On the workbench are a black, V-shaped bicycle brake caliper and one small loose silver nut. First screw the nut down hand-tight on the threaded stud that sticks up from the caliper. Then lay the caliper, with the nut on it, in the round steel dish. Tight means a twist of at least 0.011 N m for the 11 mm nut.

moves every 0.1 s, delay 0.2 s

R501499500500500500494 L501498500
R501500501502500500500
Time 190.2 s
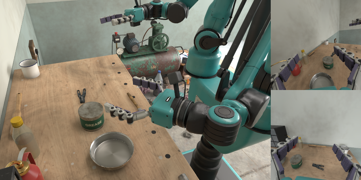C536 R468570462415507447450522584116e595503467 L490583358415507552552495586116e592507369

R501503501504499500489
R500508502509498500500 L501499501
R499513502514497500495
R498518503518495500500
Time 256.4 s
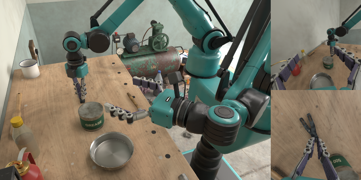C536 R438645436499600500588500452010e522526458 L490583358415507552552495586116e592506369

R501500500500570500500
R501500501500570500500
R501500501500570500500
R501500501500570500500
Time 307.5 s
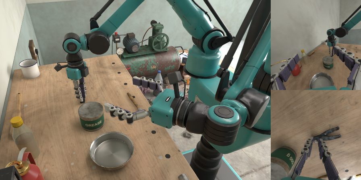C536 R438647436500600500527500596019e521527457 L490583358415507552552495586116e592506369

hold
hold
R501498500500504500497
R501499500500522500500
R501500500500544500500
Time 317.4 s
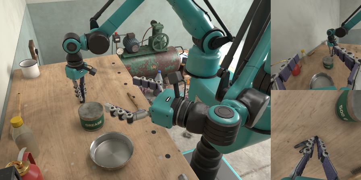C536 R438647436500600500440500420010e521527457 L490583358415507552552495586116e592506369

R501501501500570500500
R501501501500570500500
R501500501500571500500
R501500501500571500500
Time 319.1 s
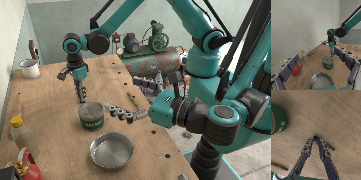C536 R438647436500600500431500572019e521527457 L490583358415507552552495586116e592506369

R501498500500446500500
R501498500500435500500
R501499500500431500500
R501499500500430500500
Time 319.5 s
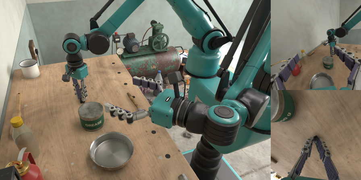C536 R438647436500600500408500540019e521527457 L490583358415507552552495586116e592506369

R501499501500430500500
R501498501500430500500
R501498501500430500500
R501498500500430500500
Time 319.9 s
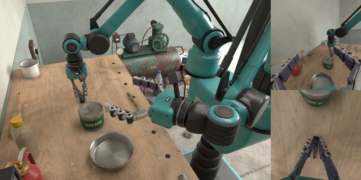C536 R438647436500600500407500462019e521527457 L490583358415507552552495586116e592506369

R501498500500430500500
R500498500500430500500
R500499500500430500500
R501499501500430500500
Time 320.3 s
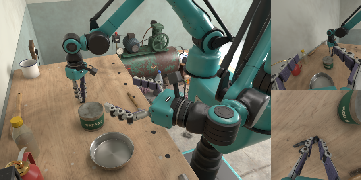C536 R438647436500600500463500407019e521527457 L490583358415507552552495586116e592506369

R501499501500430500500
R501498501499430500500
R501498500499430500500
R501498500500430501500
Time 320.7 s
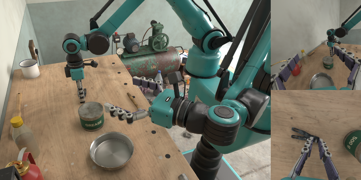C536 R438647436500600500541500409019e521527457 L490583358415507552552495586116e592506369

R501498500500429501500
R501498500500429501500
R501499500500430500500
R501499501500430500500
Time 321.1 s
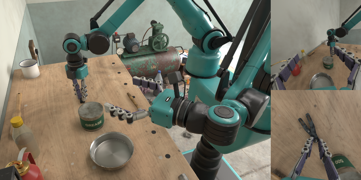C536 R438647436500600500594500467019e521527457 L490583358415507552552495586116e592506369

R501499501500430500500
R501498501500430501500
R501498500500430501500
R501498500500430501500
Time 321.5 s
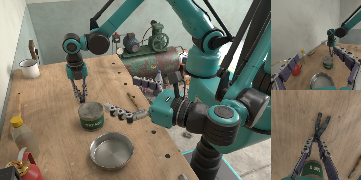C536 R438647436500600500589500545019e521527457 L490583358415507552552495586116e592506369

R501498500500442500500
R501499500500463500500
hold
hold
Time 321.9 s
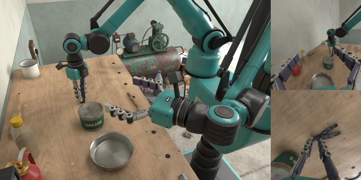C536 R438647436500600500536500593019e521527457 L490583358415507552552495586116e592506369

R500498501
hold
R501498501500500500489
hold
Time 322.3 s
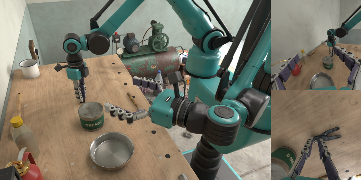C536 R438647436500600500527500596019e521527457 L490583358415507552552495586116e592506369

hold
hold
R501499500500504500500
R501499500500522500497
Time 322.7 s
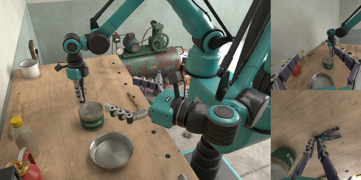C536 R438647436500600500527500596010e521527457 L490583358415507552552495586116e592506369

R500500500500544500500
R500500500500560500500
R500500500500567500500
R500500500500570500500
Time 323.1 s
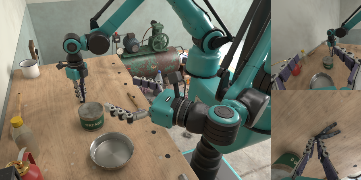C536 R438647436500600500554500584010e521527457 L490583358415507552552495586116e592506369

R500500500500571500500
R501500500500571500500
R501500500500570500500
R501500500500570500500
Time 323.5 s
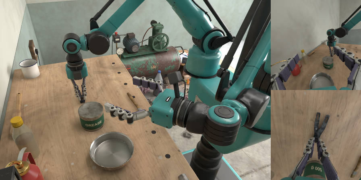C536 R438647436500600500598500521010e521527457 L490583358415507552552495586116e592506369

R500500500500570500500
R500500500500571500500
R500500500500571500500
R500500500500571500500
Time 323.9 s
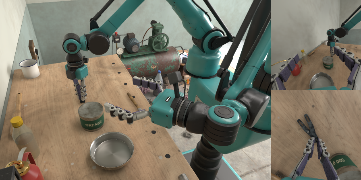C536 R438647436500600500583500444010e521527457 L490583358415507552552495586116e592506369

R500500500500570500500
R500500500500570501500
R500500500500570501500
R500500500500570500500
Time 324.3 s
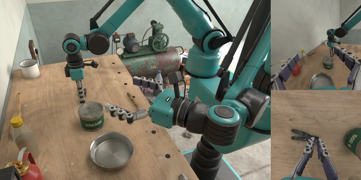C536 R438647436500600500517500401010e521527457 L490583358415507552552495586116e592506369

R501500501499571500500
R501500501499571500500
R501500501500571500500
R501500501500570500500
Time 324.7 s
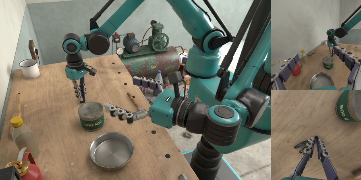C536 R438647436500600500441500420010e521527457 L490583358415507552552495586116e592506369

R501500500500570500500
R501500501500570500500
R501500501500571500500
R501500501500571500500
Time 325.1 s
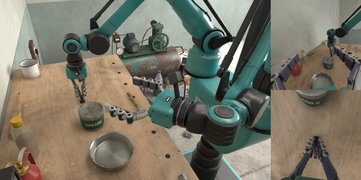C536 R438647436500600500401500487010e521527457 L490583358415507552552495586116e592506369

R501499501500567500500
R501499501500548500500
hold
R501499501500510500500
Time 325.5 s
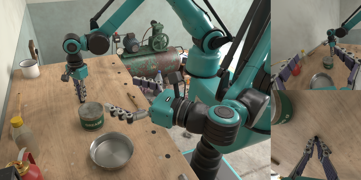C536 R438647436500600500421500561010e521527457 L490583358415507552552495586116e592506369

hold
hold
hold
R501499500500500500509
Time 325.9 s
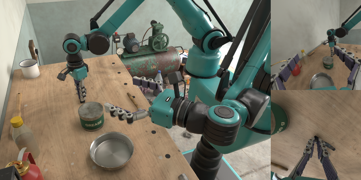C536 R438647436500600500431500572010e521527457 L490583358415507552552495586116e592506369

hold
hold
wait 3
R500498501500488500500
R500498501500466500500
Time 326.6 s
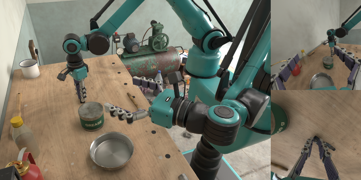C536 R438647436500600500431500572019e521527457 L490583358415507552552495586116e592506369

R501498501500446500500
R501498500500435500500
R501498500500432501500
R501498500500430501500
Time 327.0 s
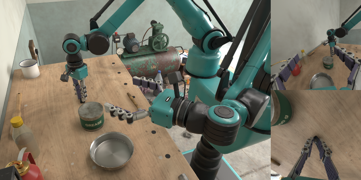C536 R438647436500600500413500548019e521527457 L490583358415507552552495586116e592506369

R501499500500430500500
R501499501500430500500
R501499501500430500500
R501498501500430500500
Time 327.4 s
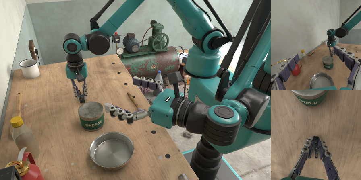C536 R438647436500600500404500472019e521527457 L490583358415507552552495586116e592506369

R501498500500430500500
R501498500500430500500
R501498500500430500500
R501498500500430500500
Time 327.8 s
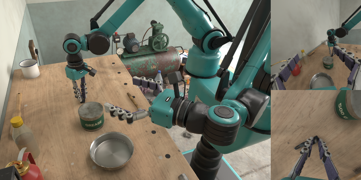C536 R438647436500600500454500411019e521527457 L490583358415507552552495586116e592506369

R501498500500430500500
R501498500500429501500
R500498501500429501500
R501498501500430501500
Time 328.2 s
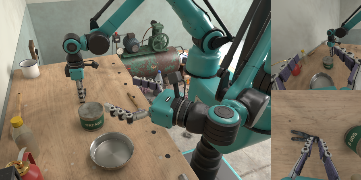C536 R438647436500600500531500405019e521527457 L490583358415507552552495586116e592506369

R501498501500430500500
R501499500500430500500
R500499500500430500500
R500499500500430500500
